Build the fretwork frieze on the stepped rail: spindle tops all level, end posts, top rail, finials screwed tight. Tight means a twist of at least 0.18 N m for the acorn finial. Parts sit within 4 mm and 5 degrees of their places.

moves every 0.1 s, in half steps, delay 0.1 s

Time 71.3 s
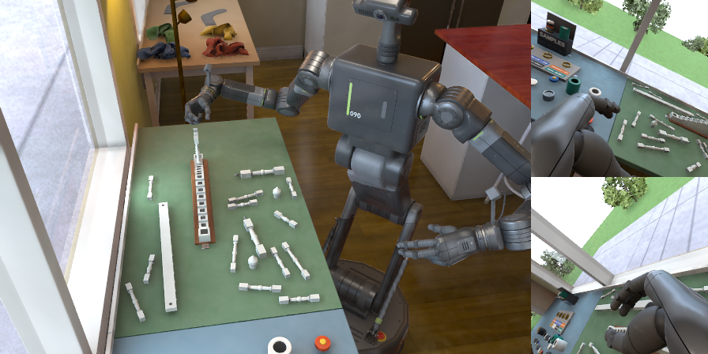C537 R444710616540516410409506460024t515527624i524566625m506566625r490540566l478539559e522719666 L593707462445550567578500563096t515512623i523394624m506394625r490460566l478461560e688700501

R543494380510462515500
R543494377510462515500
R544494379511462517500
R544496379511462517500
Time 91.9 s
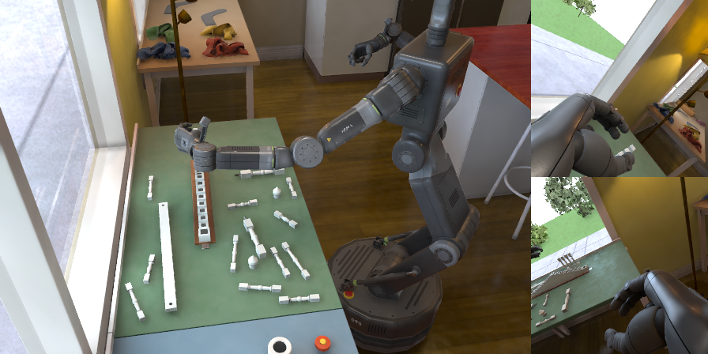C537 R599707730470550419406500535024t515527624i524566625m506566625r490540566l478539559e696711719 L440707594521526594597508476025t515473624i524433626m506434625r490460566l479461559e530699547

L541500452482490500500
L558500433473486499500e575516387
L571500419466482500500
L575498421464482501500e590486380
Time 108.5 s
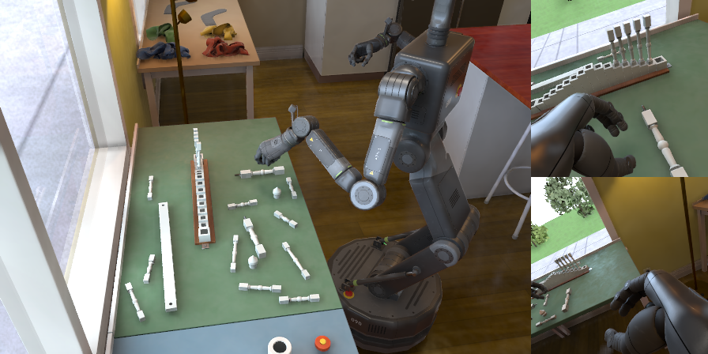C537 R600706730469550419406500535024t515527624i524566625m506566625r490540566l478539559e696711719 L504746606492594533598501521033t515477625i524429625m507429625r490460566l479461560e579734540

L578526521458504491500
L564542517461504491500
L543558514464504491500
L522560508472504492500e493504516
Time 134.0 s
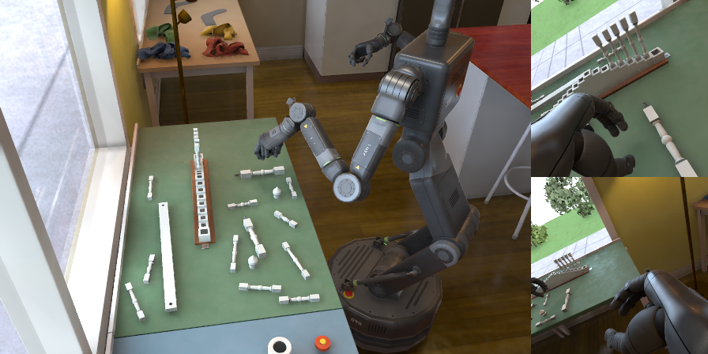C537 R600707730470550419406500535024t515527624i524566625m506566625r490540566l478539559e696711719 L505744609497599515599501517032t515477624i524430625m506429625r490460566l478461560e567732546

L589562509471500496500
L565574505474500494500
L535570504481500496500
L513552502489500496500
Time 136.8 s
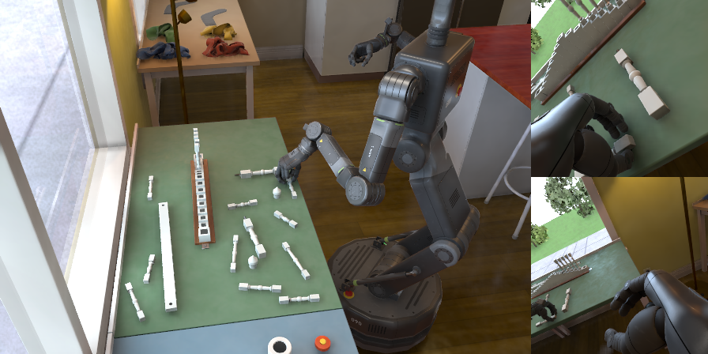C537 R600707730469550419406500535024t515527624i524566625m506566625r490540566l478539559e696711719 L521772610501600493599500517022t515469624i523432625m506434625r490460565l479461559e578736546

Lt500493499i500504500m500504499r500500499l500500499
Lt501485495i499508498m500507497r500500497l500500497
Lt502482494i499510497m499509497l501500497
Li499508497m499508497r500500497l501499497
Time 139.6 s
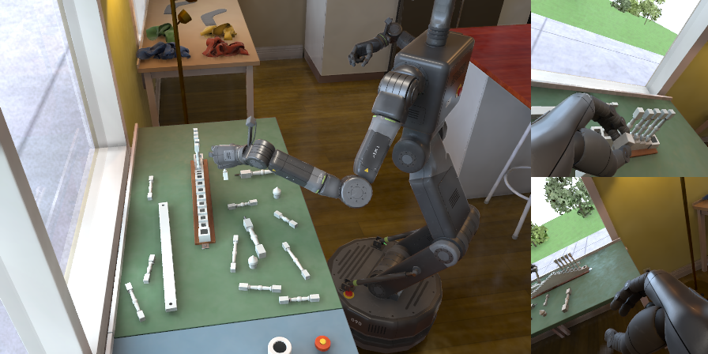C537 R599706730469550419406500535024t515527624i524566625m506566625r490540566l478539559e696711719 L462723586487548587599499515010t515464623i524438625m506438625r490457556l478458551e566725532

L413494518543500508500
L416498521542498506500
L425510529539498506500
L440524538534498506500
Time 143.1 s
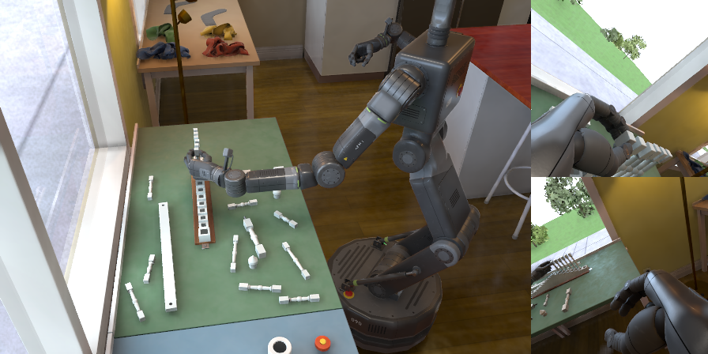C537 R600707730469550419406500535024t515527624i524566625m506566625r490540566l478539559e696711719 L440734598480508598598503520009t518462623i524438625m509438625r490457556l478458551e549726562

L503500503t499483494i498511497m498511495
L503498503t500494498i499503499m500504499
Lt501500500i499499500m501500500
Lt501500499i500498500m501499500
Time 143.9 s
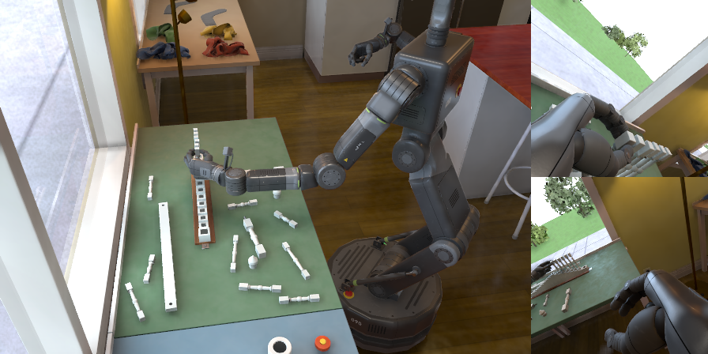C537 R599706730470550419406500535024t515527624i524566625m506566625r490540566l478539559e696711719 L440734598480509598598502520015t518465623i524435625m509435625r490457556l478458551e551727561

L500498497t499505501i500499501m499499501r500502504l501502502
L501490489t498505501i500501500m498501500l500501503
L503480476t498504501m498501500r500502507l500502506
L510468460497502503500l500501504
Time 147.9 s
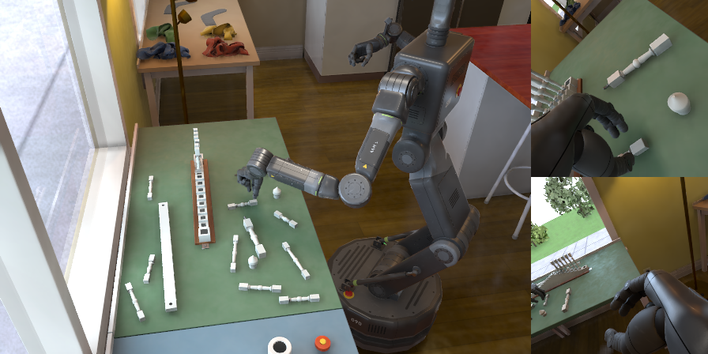C537 R599706730470550419406500535024t515527624i524566625m506566625r490540566l478539559e696711719 L488761577493600498528500404027t515474624i524432625m506432625r490459566l479461559e565718523

hold
hold
L500498503
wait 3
L501506502
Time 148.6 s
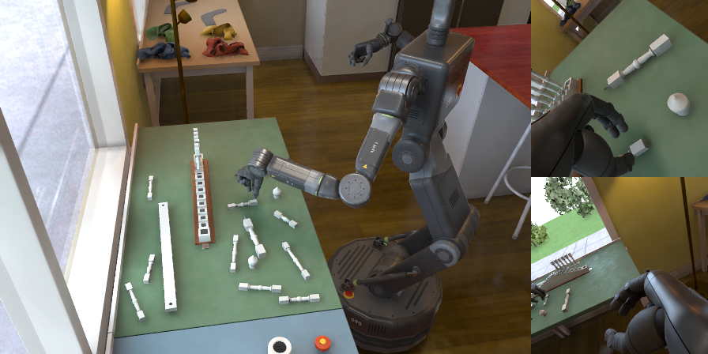C537 R599706730470550419406500535024t515527624i524566625m506566625r490540566l478539559e696711719 L488761578493600498528500404027t515474624i524432625m506432625r490459566l479461559e565718523

L500516500
L502528499
L500536497
L502536499500502500500
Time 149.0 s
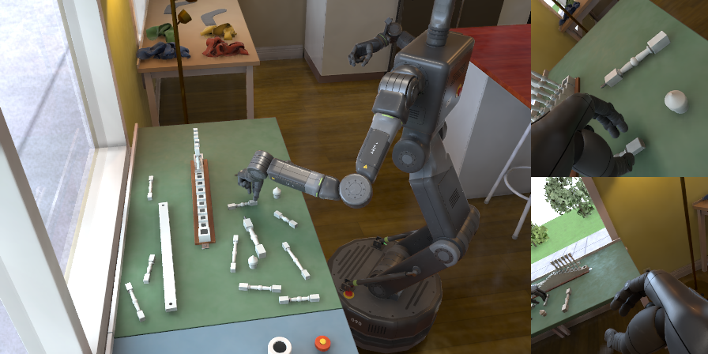C537 R599706730470550419406500535024t515527624i524566625m506566625r490540566l478539559e696711719 L489765578493600498528500404027t515474624i524432625m506432625r490459566l479461559e566719524

L500532500
L500524500
L498520501
hold
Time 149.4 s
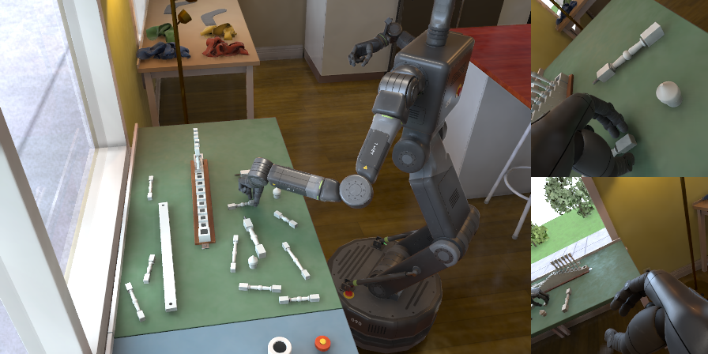C537 R599706730470550419406500535024t515527624i524566625m506566625r490540566l478539559e696711719 L489770577493600498527500404027t515474624i524432625m506432625r490459566l479461559e566720525

L498504501
hold
Lt500498500i500502500m500502500
Lt500496500i500504500m500504500
Li500504500m500504500
Lt500496500i500504500m500504500
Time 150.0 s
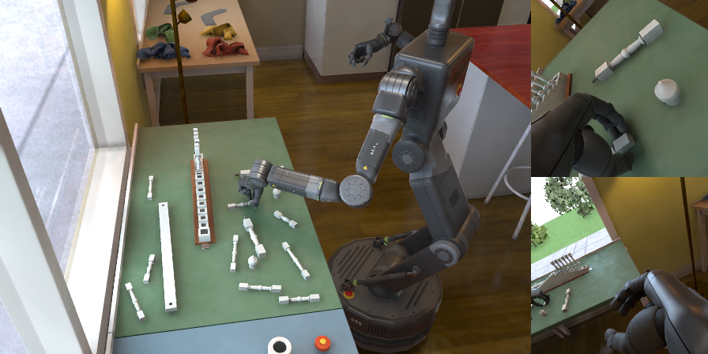C537 R599706730470550419406500535024t515527624i524566625m506566625r490540566l478539559e696711719 L489771577493600498527500404024t515472624i524434625m506434625r490459566l479461559e566721526

L500500500t500497500i500504500m500504500
Lt500497500i500504500m500505500
Lt500497500i500505500m500505500
Lt500499500i500505500m500502500
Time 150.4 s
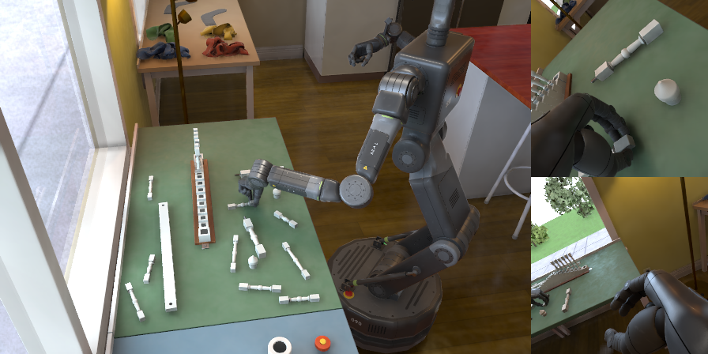C537 R599706730470550419406500535024t515527624i524566625m506566625r490540566l478539559e696711719 L489772577493600498527500404014t515468624i524439625m506439625r490459566l479461559e567721526

Li500501500
Lt501492497i499502498m500504498r500500499
Lt502484495i499506498m499507497r500500497l500500497
Lt502480493i498509497m499509496l501500497
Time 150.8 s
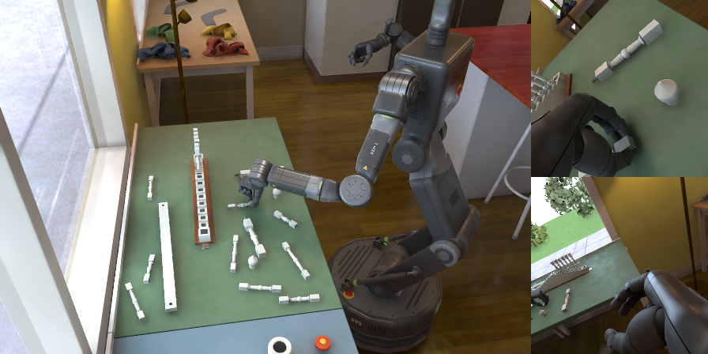C537 R600706730469550419406500535024t515527624i524566625m506566625r490540566l478539559e696711719 L489772577493600498527500404012t515468624i524441625m506441625r490459566l479461559e567721526

L500496500r500500497
L498486501i498510497m500510496r500500497l501499498
L498468501500498500500l500500498
L493442501503496497500r500500497l500500498
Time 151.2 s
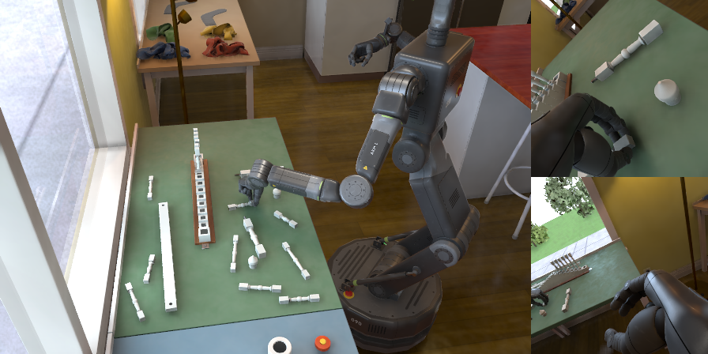C537 R599706730470550419406500535024t515527624i524566625m506566625r490540566l478539559e696711719 L489771577493600498527500404010t516466624i523441625m506441625r490459562l479460556e566721526

L487422498509492495500i499509496l500500498
L478420490517486489500r500499497l500499498
L470432483525482484500
L465444480530478480500
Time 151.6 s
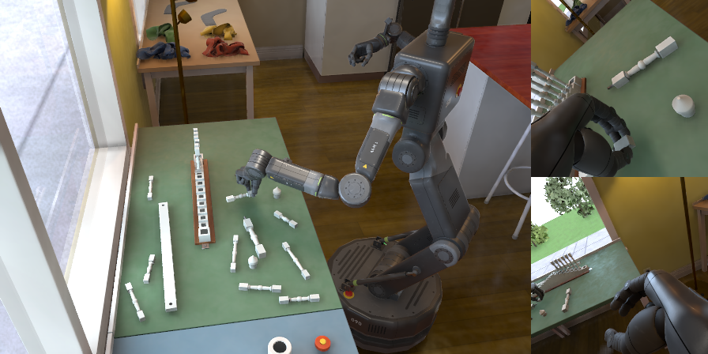C537 R600706730470550419406500535024t515527624i524566625m506566625r490540566l478539559e696711719 L487759577496600503532504405010t515467624i523441625m507442625r490459559l479460553e564717523

L462448477530476480500r499499498l500499498
L465450477530476480500
L465452477530476480500
L466454479530476480500
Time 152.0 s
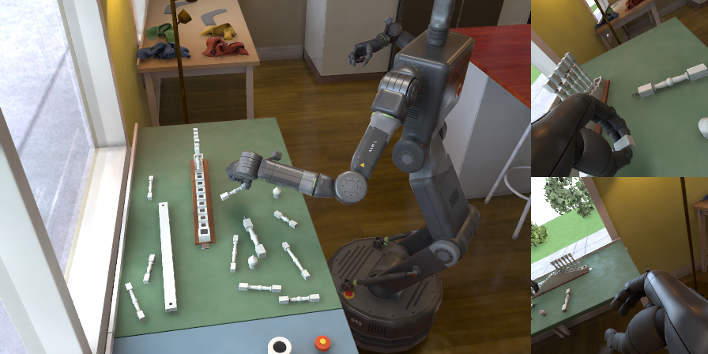C537 R599706730470550419406500535024t515527624i524566625m506566625r490540566l478539559e696711719 L481748574507597522547517413010t516467624i523441625m507442625r490458556l478459551e560716524

L465452477530476480500
L468454477529476481500
L466454479529476481500
L466456482529476481500
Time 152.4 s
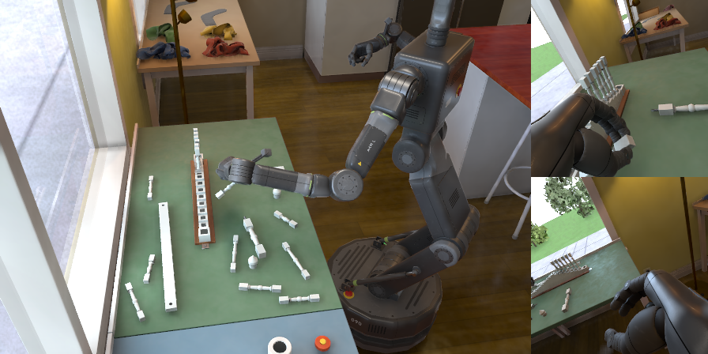C537 R599706730470550419406500535024t515527624i524566625m506566625r490540566l478539559e696711719 L475740570514589543562526426010t516467624i523441625m507442625r490458556l478458551e557714526

L465456483530476480500
L466458487530476480500
L465462493530476480500
L464468501529476481500
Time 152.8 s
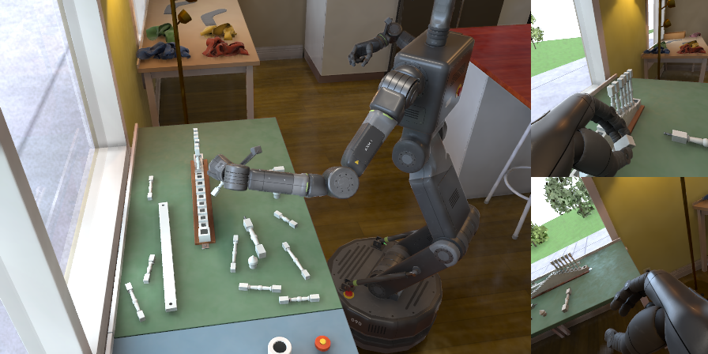C537 R599706730470550419406500535024t515527624i524566625m506566625r490540566l478539559e696711719 L469731567516577561576530442010t516467624i523441625m507442625r490458556l478458551e553713528

L464472507530476483500
L463478513530476483500
L461482519530476480500
L461488525530476480500
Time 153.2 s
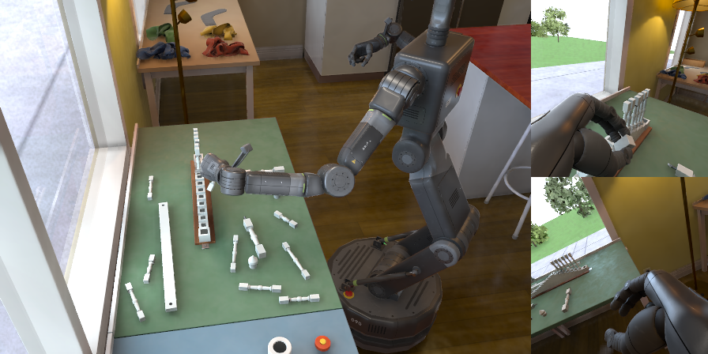C537 R599706730470550419406500535024t515527624i524566625m506566625r490540566l478539559e696711719 L462725568514562577587530460010t516467624i523441625m507442625r490458556l478458551e550713531

L462488529530476480500
L463492531530476480500
L463492534529476481500
L463494534529476481500
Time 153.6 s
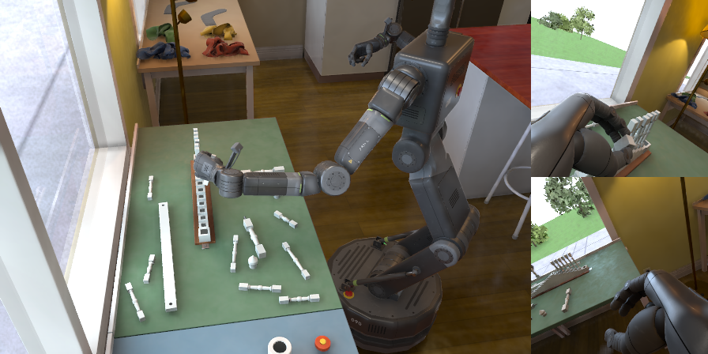C537 R599706730470550419406500535024t515527624i524566625m506566625r490540566l478539559e696711719 L454723574508544590595524480010t516467624i523441625m507442625r490458556l478458551e548716537

L462492535530476483500
L463494534531476481500
L463496537530476480500
L468510543529476481500
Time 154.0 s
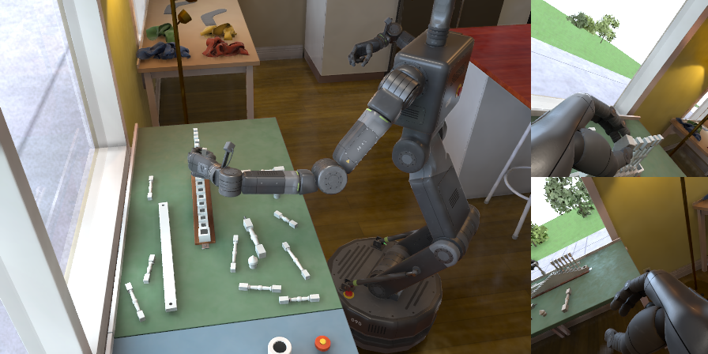C537 R599706730470550419406500535024t515527624i524566625m506566625r490540566l478539559e696711719 L447721580498525597599514498010t516467624i523441625m507442625r490458556l478458551e548719544

L475522548525480484500t500482494m499510495r500499500
L485534544518484487500
L492528531512490492500
L499518517
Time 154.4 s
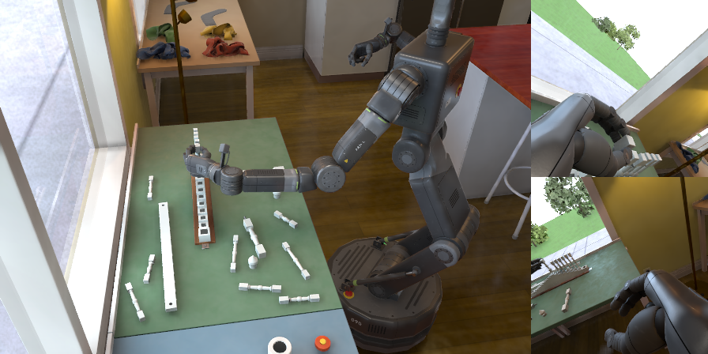C537 R599707730470550419406500535024t515527624i524566625m506566625r490540566l478539559e696711719 L441724588487509599599502513010t515467624i523441625m507442625r490457556l478458551e548723552

L500506506
L500500500
hold
hold
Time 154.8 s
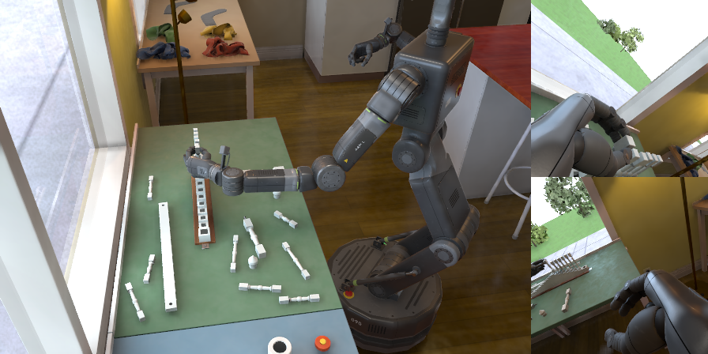C537 R599706730470550419406500535024t515527624i524566625m506566625r490540566l478539559e696711719 L441726590485507599599500515010t515467624i523442625m507442625r490457556l478458551e549724554

hold
hold
L502498499
hold
L502498499502500499500
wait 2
L498506501497498500500
L495512504t502481493i499508497
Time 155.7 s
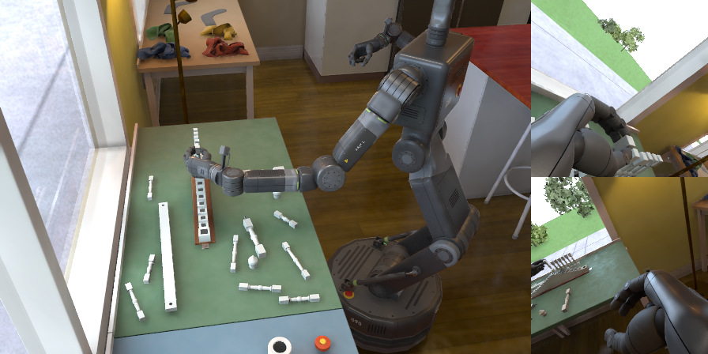C537 R599707730470550419406500535024t515527624i524566625m506566625r490540566l478539559e696711719 L441726590485507599599500515010t515467624i523442625m507442625r490457556l478458551e549724554

L495516504497498500500
L497516503
L500514500
L501510502
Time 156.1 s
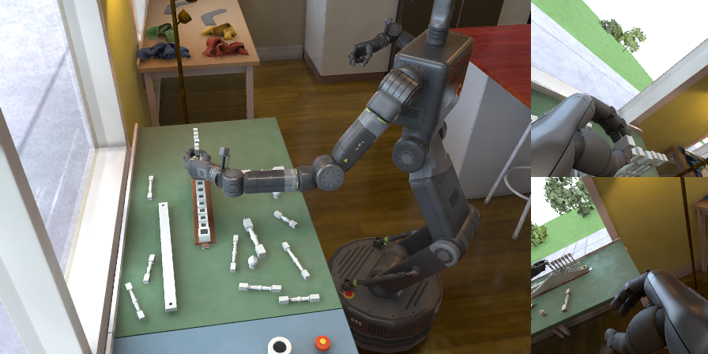C537 R599707730470550419406500535024t515527624i524566625m506566625r490540566l478539559e696711719 L440729591484508598599500516010t515467624i524441625m507442625r490457556l478458551e549724555

L501504502
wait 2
L500500500
L500502500t502477492i498510497m499512494
L500504500t504466483i497516493m498518490l500500501
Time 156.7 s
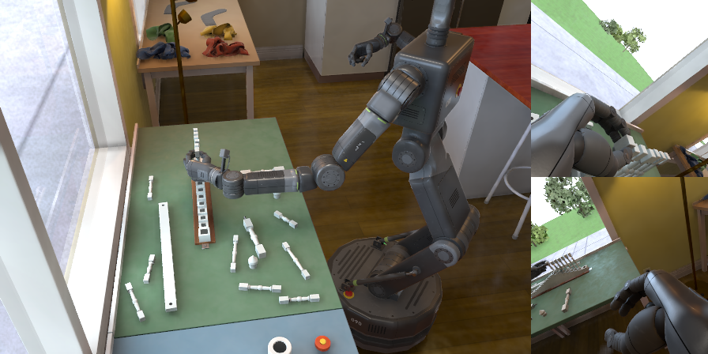C537 R599707730470550419406500535024t515527624i524566625m506566625r490540566l478539559e696711719 L440730591484508598599500516010t515466624i524441625m507441625r490457556l478458551e549724556

L500510500t504463481i497518492m498519489
L500514500t504462480i496519492m496521488
L500520500l501500500
L500524500499498498500m496521488
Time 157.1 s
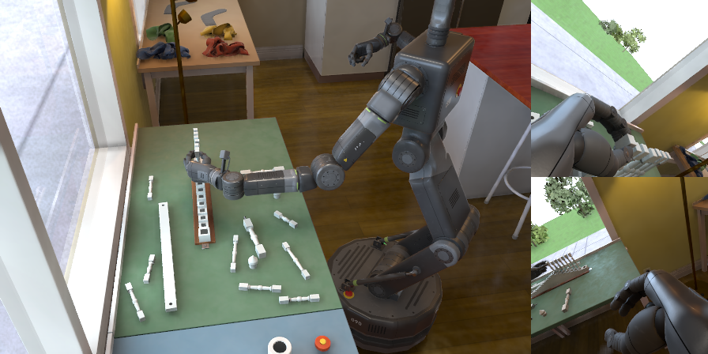C537 R600706730469550419406500535024t515527624i524566625m506566625r490540566l478539559e696711719 L440731591484508598599500516009t517465624i524441625m509442625r490457556l478458551e548724556

L501528502
L501530502
L503532503
hold
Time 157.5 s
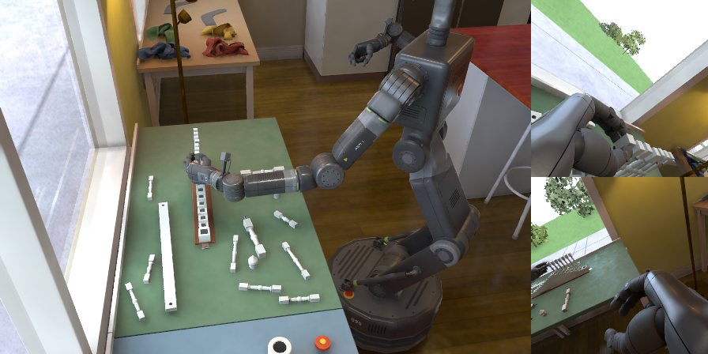C537 R600706730469550419406500535024t515527624i524566625m506566625r490540566l478539559e696711719 L440733591483507598599501517009t517465623i522441625m506441625r490457556l478458551e548724557

hold
L501522502
Lt502463481i498521491
hold
L501516502t500468485i496516493m500518490
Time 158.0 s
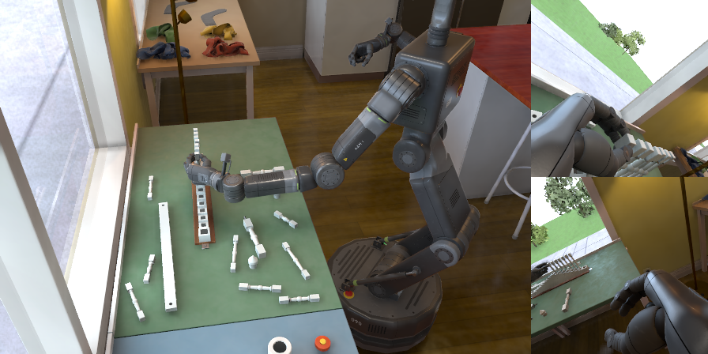C537 R600707730469550419406500535024t515527624i524566625m506566625r490540566l478539559e696711719 L440734591483507598599501517009t517465624i525441625m505442625r490457556l478458551e548724557

L501502502t495471487i491512495m500513493
L501496502t494473489m503510495
L501494502t495476490i495513495
L498486501t498488496i499507498m500506497
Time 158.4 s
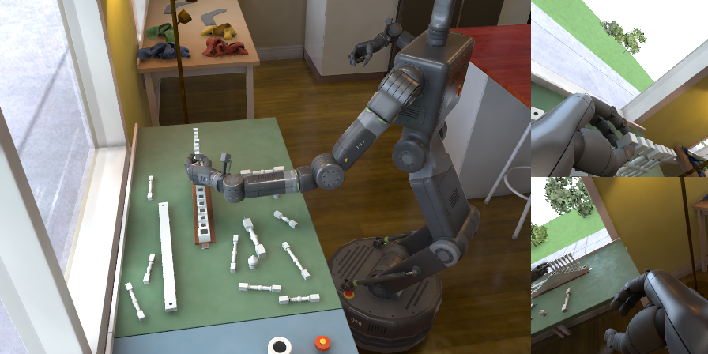C537 R600707730469550419406500535024t515527624i524566625m506566625r490540566l478539559e696711719 L441735591483509598599500517008t518465624i525441625m504443624r490457556l478458551e549725557

Lt502500500i501500500m495502499
Lt502501500i502499500m496500499
Lt502501500i501498500m498499500
Lt502501500i501498500m499498500
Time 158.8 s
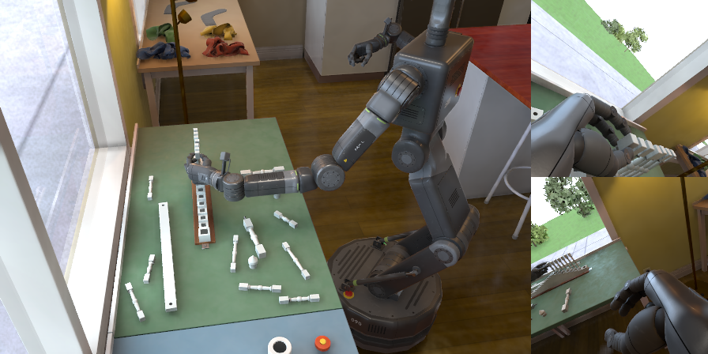C537 R599706730470550419406500535024t515527624i524566625m506566625r490540566l478539559e696711719 L440733591483509598599499517012t517468624i526440626m501443625r490457556l478458551e549725556

Lt501502500i500497500m499498500
Lt499505500i499494500m500493500r500501502l500501501
Lt498504500i498495500m504492500r500502506l501502505
Lt497503500m504495500r500501504l500501504
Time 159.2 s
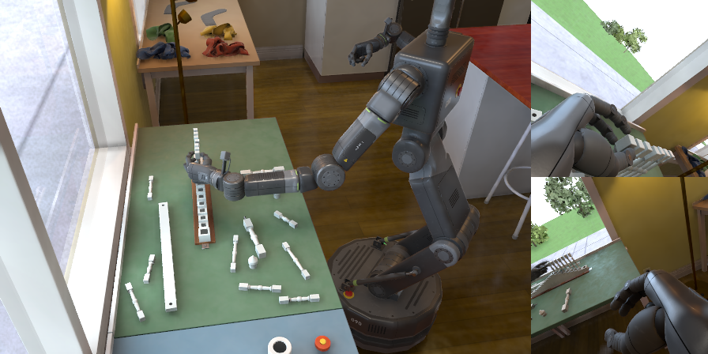C537 R599706730470550419406500535024t515527624i524566625m506566625r490540566l478539559e696711719 L440733591483508598599500517018t518470624i526436626m500438625r490458557l478459551e549725556

Lt498501500i499500500m504499500l500501502
L502494493i499500500r500500502l500500502
L504486483
L508472467499500498500r500500502
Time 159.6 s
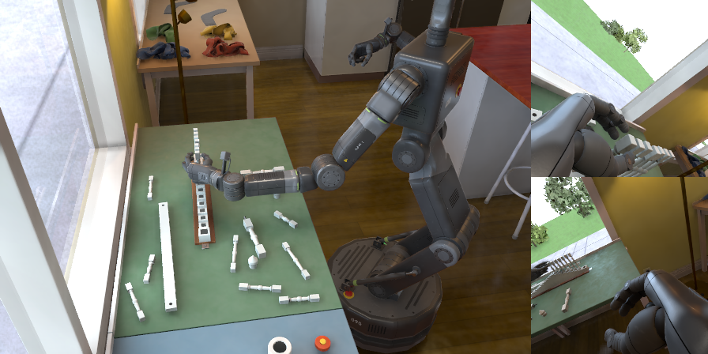C537 R599707730470550419406500535024t515527624i524566625m506566625r490540566l478539559e696711719 L440733591483508598599500517025t516473624i524433626m505433625r490459561l478460556e549725556

L517458452496498498500r500500502l500500502e520500449
L533450446488496495500r500500502
L555448454477492488500r500500502
L572452468467490483500t499504500i500496500m501496501l501500501
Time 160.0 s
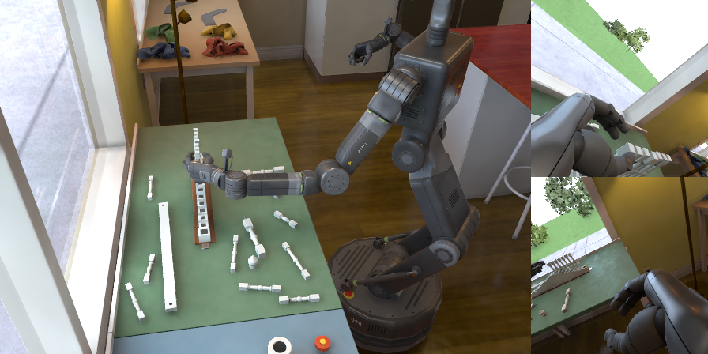C537 R599707730470550419406500535024t515527624i524566625m506566625r490540566l478539559e696711719 L443726583482512598598499518025t516473624i524433626m506434625r490459564l478460558e553725548

L577454477463488481500r500501501
L578456481463488481500r500501501
L575460481463488481500t500501500m500499500l500501501
L574466479463488481500
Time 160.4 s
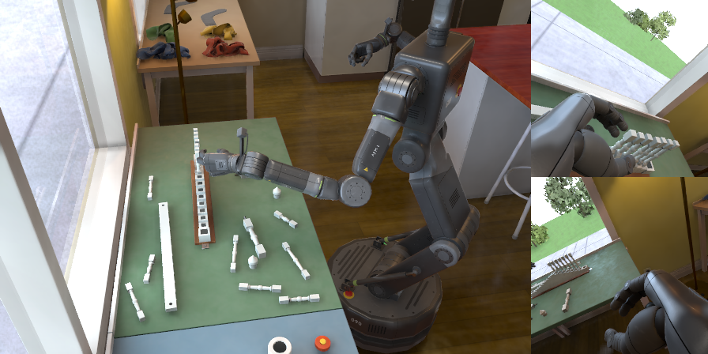C537 R600706730470550419406500535024t515527624i524566625m506566625r490540566l478539559e696711719 L457719577478536591596492526032t515477624i524430626m507430626r490460566l479460559e566722528

L573476481462488480500
L571488482463486478500
L571500482463486478500
L568514482462488480500
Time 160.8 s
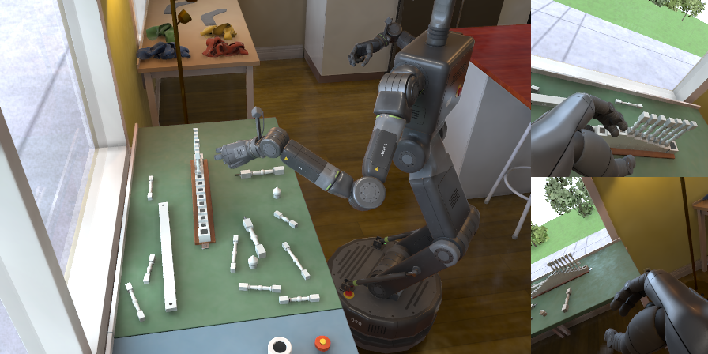C537 R600706730469550419406500535024t515527624i524566625m506566625r490540566l478539559e696711719 L471715573477559577592488537033t515477624i524429626m506430626r490460566l478461560e572716517

L564528483462488480500
L562540484462488480500
L561552485463488478500
L561560485463488478500
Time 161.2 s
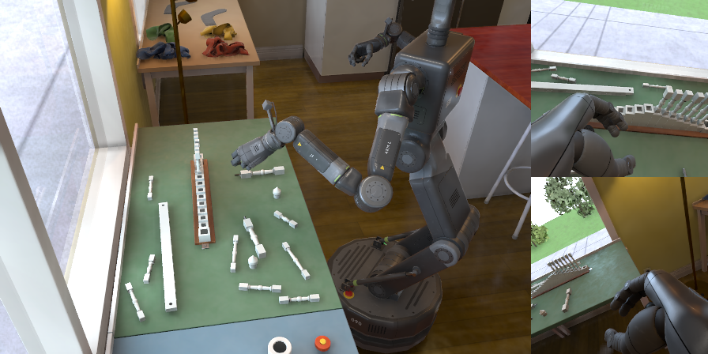C537 R600706730469550419406500535024t515527624i524566625m506566625r490540566l478539559e696711719 L484721569479578558587487548033t515477624i524429626m506430626r490460566l478461560e575713513

L559566487462488480500
L559570487462488480500
L558572488462488480500
L558572488462486480500
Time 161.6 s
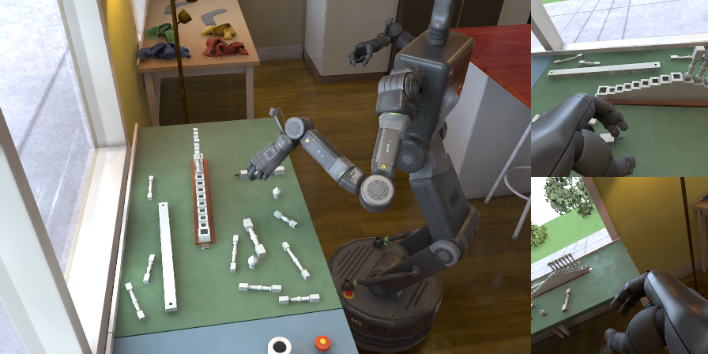C537 R600706730469550419406500535024t515527624i524566625m506566625r490540566l478539559e696711719 L496733565486592537581489558033t515477624i524429626m506430626r490460566l478461560e577711511

L558574488462486480500
L551578489462488480500e475498508
L538588492463488481500
L523582496469490485500
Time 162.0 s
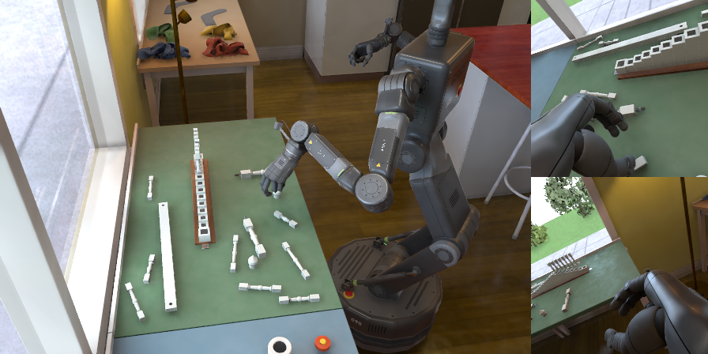C537 R600706730469550419406500535024t515527624i524566625m506566625r490540566l478539559e696711719 L507747562497599512574494567033t515477624i524429626m506430626r490460566l478461560e575710511

L511566501478492487500
L503540503488496492500
hold
L498506501
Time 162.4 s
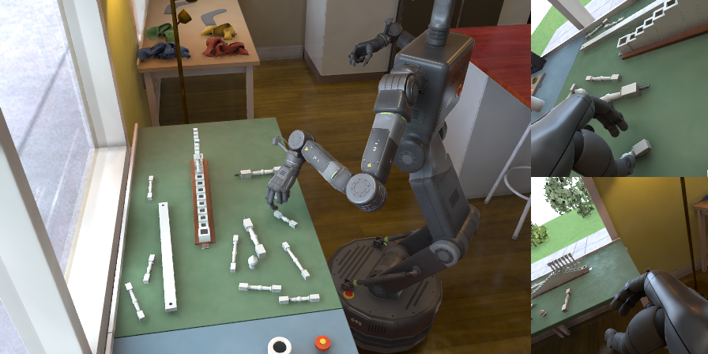C537 R599706730470550419406500535024t515527624i524566625m506566625r490540566l478539559e696711719 L510760561505600497570499571033t515477624i524429626m506430626r490460566l478461560e571714516

hold
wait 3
L497500503
hold
hold
